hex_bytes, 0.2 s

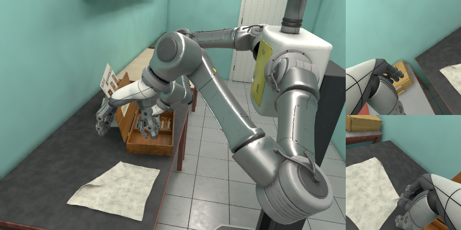R -65 658 1062, 8 100 -3, -100 8 3, 19, tips 16 33 134, 25 68 135, 7 69 136, -11 43 71. L -87 349 582, 0 100 0, 99 0 -12, 104, tips 9 10 133, 25 -112 135, 7 -113 135, -11 -113 131. Base. Camera 868, 3 46 89, 100 -6 0

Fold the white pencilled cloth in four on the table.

804807815800800800D108008008008008008008008008008008008008017FF81D800800800000800800800800800800800800800800800800800800800
